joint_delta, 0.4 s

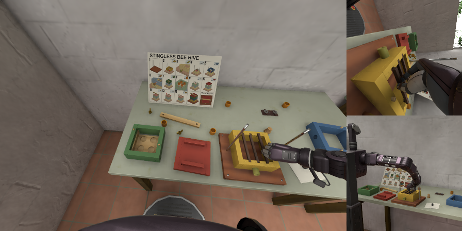R joints 76 90 -117 96 162 -35 -156, 375 -369 96, 57 4 -82, -2 100 4, 0, tips 14 31 105, 14 48 106, 6 37 57, -8 35 50, -18 34 46. Torso joints 748. Base. Camera 123 3 641, 60 5 -80, 8 -100 0

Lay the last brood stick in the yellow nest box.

R498502499503502502496500t500508498i501493498m500500500r500500500l500500500 B500500500
